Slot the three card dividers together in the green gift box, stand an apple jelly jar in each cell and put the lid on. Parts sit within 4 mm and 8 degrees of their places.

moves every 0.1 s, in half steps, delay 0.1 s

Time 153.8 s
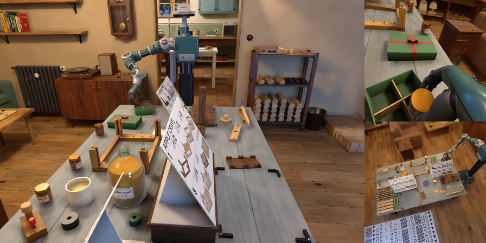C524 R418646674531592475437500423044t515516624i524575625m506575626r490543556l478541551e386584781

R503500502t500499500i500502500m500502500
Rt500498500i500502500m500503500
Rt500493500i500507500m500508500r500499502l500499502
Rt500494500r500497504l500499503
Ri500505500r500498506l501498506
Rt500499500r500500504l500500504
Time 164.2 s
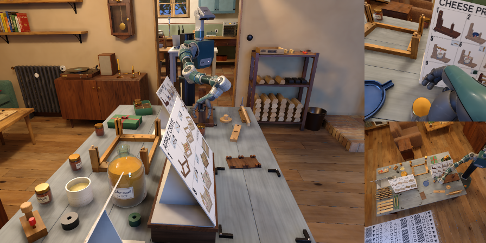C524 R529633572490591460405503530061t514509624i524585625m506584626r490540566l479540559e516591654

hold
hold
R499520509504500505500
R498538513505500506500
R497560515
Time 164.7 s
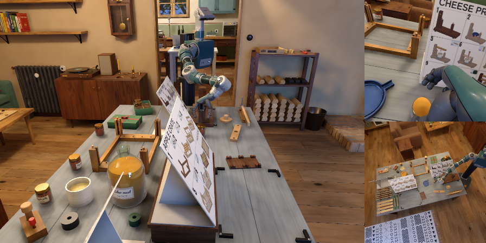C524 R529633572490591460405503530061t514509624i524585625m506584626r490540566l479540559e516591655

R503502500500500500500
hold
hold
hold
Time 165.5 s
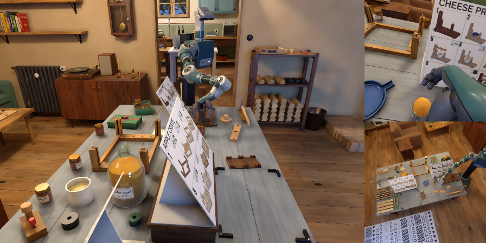C524 R529633572490591459405503530061t514509624i524585625m506584626r490540566l479540559e516591655

R501480508
R499482509
R500492507
hold
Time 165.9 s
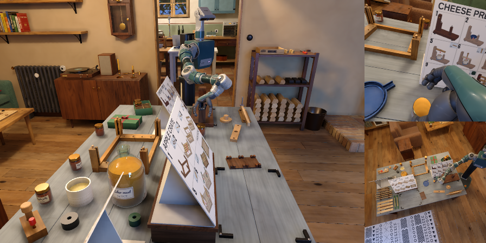C524 R530630572490591459405503530061t514509624i524585625m506584626r490540566l479540559e515590654

hold
R497514510502500501500
R494530515505498503500
R494542515
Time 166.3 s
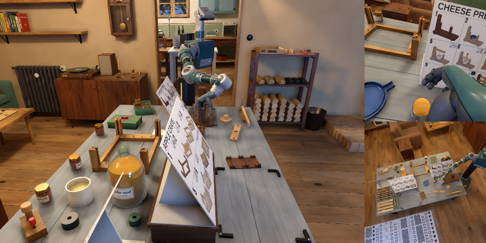C524 R530631573490591460405503530061t514509624i524585625m506584626r490540566l479540559e514591654

R493554513504500505500
R495572511
R500502497500500500500
hold
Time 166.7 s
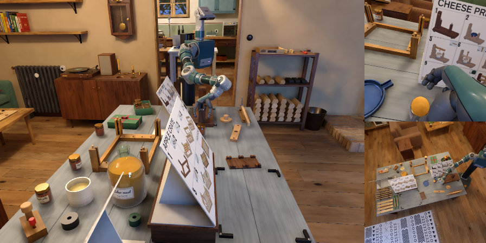C524 R530632573491591460404503529061t515509624i524585625m506584626r490540566l479540559e514592655

hold
hold
hold
R502494501500500500500
R502488504
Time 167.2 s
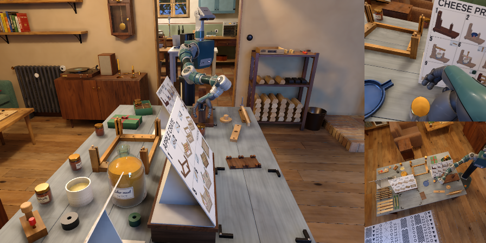C524 R530632573491591460404503529061t515509624i524585625m506584626r490540566l479540559e515592655

R504482505
R503480510
hold
hold
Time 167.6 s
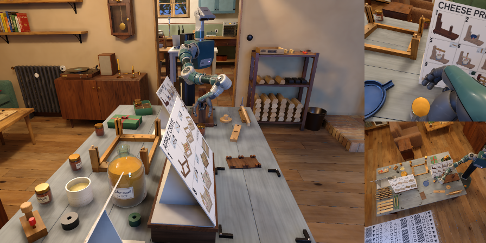C524 R530630573491591460404503529061t515509624i524585625m506584626r490540566l479540559e514591654

hold
hold
R499494504
R499482504e504484501
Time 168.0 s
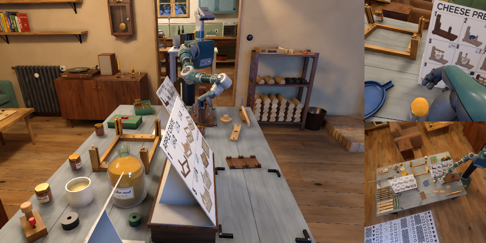C524 R530630573491591460404503529061t515509624i524585625m506584626r490540566l479540559e514591654

R499468504e506468499
R499462504e507458500
R499470504e506466499
R500484503
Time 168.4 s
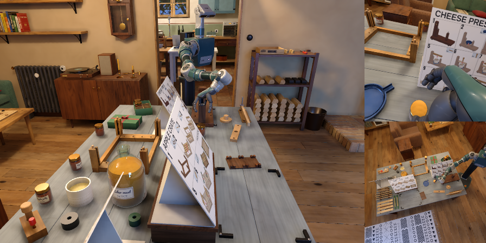C524 R530623573491591460404503529061t515509624i524585625m506584626r490540566l479540559e513586654

hold
hold
hold
hold
R511480505
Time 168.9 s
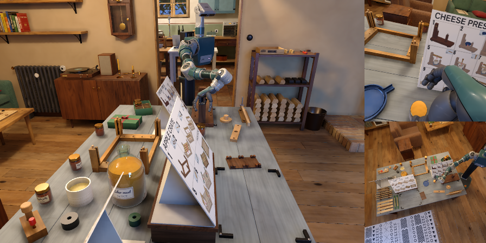C524 R530623573491591460404503529061t515509624i524585625m506584626r490540566l479540559e514584654

R524466505500498500500
R531464505500488500500
R527478504500476500500
R522484504500466500500
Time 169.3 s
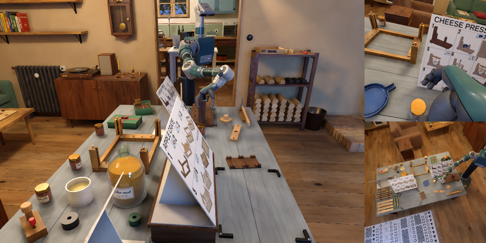C524 R534618574492591460404503526061t515509624i524585625m506584626r490540566l479540559e515582654

R522486504502462501500
R527484504500460503500
R531484505499460502500
R532484503500460500500
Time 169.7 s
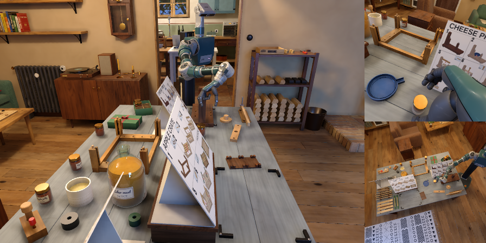C524 R540615574502591459400502501061t515509624i524585625m506584626r490540566l479540559e509584654

R535484503500460500500
R535484506502462501500
R538484512502462501500e481494499
R538482520500460500500
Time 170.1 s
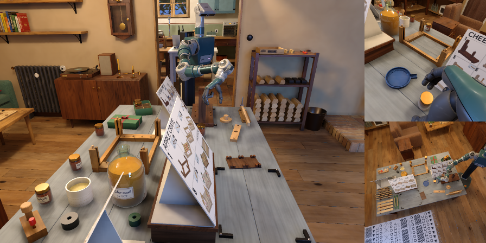C524 R547612574512591461404502473061t515509624i524585625m506584626r490540566l479540559e505585655

R536480526500460500500
R536482533502462501500
R538480540500462500500
R533480546500460500500
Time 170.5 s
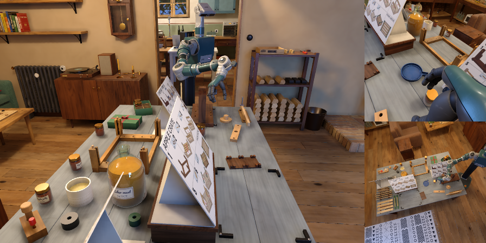C524 R555608579522592467415501448061t515509624i524585625m506584626r490540566l479540559e499585655

R529480548500460500500
R523482546502460501500
R523486543502462501500
R521486542500462500500
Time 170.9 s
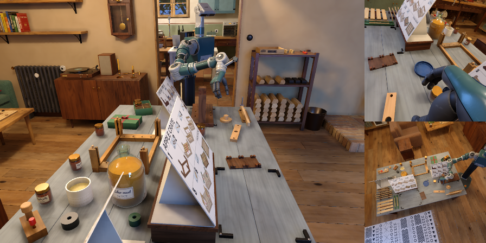C524 R561605588530592474433501426061t515509624i524585625m506584626r490540566l479540559e492585656

R520486544500460500500e461488506
R518486547500460500500
R517486549500460500500
R520486551500460500500
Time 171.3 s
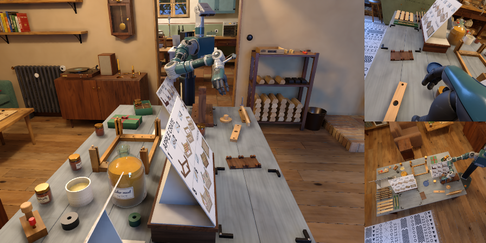C524 R565602597535592483455501411061t515509624i524585625m506584626r490540566l479540559e485583657

R520486554502462501500
R521484557502462501500
R520484558500460500500
R519484560500460500500
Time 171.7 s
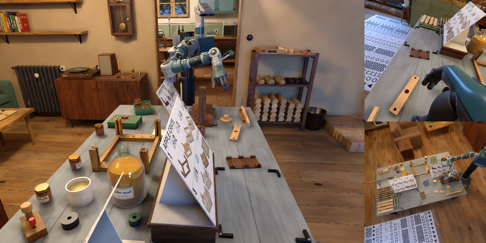C524 R569600608538592493481501402061t515509624i524585625m506584626r490540566l479540559e479581659

R517486562499462502500
R519486560499464502500
R516486553500468500500
R511488543500476500500
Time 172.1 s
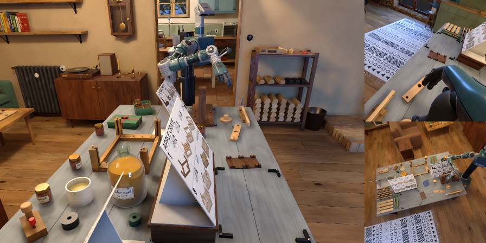C524 R573597620538593503509500400061t515509624i524585625m506584626r490540566l479540559e474580660

R508492530500484500500
R504496518
hold
hold
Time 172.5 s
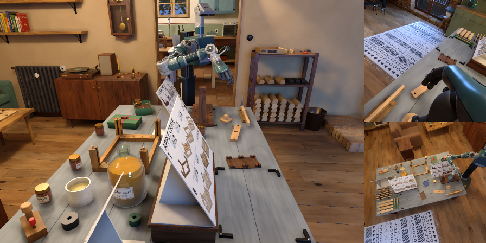C524 R574595626537593508521500402061t515509624i524585625m506584626r490540566l479540559e473579660

hold
B501501499
B503505496
B506511491
B509518485
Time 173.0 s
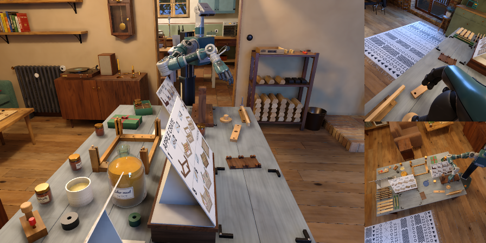C524 R574595626537593508520500402061t515509624i524585625m506584626r490540566l479540559e473579661

B512524480
B515530475
B519536471
B522541467
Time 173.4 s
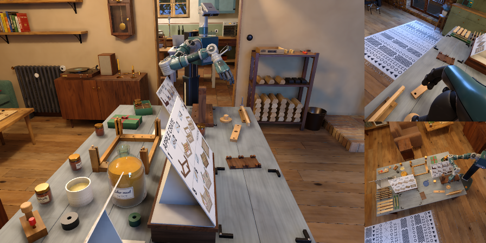C524 R576595627537593506515500401061t515509624i524585625m506584626r490540566l479540559e477579666

B525545463
B527549459
B529554455
B531557452
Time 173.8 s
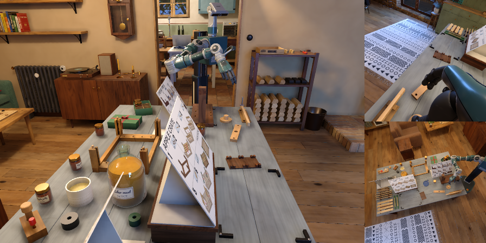C524 R581595627538593502505500400061t515509624i524585625m506584626r490540566l479540559e486579676

B533560450
B535563448
R502500501 B536565446
B537566444
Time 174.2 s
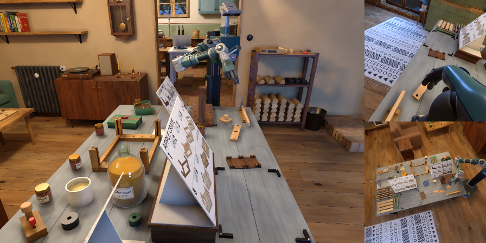C524 R587595627538593496491500400061t515509624i524585625m506584626r490540566l479540559e500579689

B538567443
B539568443
B538568443
B538567444
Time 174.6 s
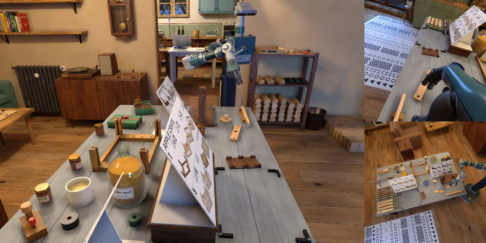C524 R593595626537593490475500403061t515509624i524585625m506584626r490540566l479540559e518579701

B537566445
B536564446
B534562448
B533559450
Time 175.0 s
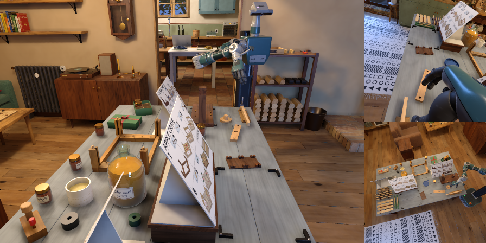C524 R600595623535593485460500408061t515509624i524585625m506584626r490540566l479540559e537579710

B531555454
B528552457
B525548460
B523543464
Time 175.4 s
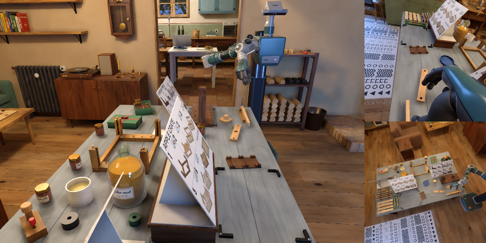C524 R604595620532593480448500414061t515509624i524585625m506584626r490540566l479540559e554579715

R502498504500498500500 B521538468
B518533473
B514528477
B511522482
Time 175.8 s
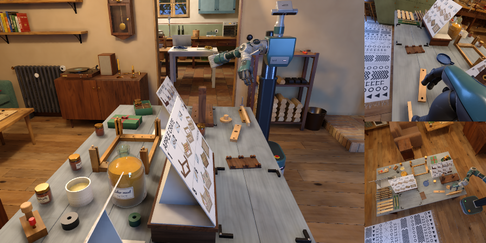C524 R607596618531593478441500419061t515509624i524585625m506584626r490540566l479540559e566579717

B507515487
B504509492
B502504497
B505504495
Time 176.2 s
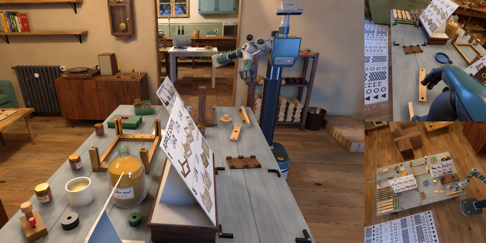C524 R609596618530593476438500422061t515509624i524585625m506584626r490540566l479540559e571579718

R504498501 B512508489
B520514481
B528519474
B535524468
